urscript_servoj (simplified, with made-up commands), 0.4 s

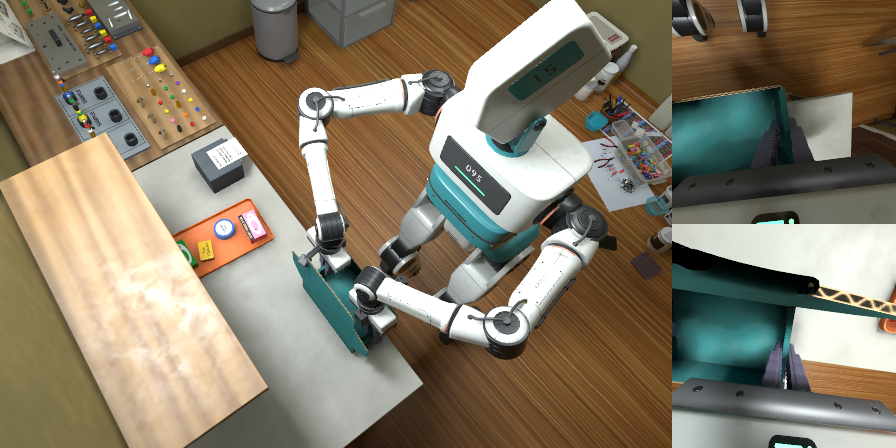R joints 91 28 -104 94 -90 76 -114, 471 -113 838, 0 0 -100, -1 -100 0, 8. L joints 92 15 -108 85 -92 86 -111, 478 109 828, 1 25 -97, 0 97 25, 20. Torso joints 340. Base. Camera 807 281 2120, -31 -34 -89, -80 60 4
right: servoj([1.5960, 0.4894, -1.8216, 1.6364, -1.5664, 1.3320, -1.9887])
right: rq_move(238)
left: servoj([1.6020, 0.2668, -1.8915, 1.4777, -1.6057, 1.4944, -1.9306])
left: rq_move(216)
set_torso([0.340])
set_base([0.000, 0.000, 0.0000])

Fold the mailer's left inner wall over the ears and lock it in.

right: servoj([1.5970, 0.4902, -1.8201, 1.6400, -1.5652, 1.3309, -1.9935])
right: rq_move(255)
left: servoj([1.5928, 0.2234, -1.9153, 1.4381, -1.6108, 1.5255, -1.9145])
left: rq_move(255)
set_base([0.042, 0.000, -0.0002])
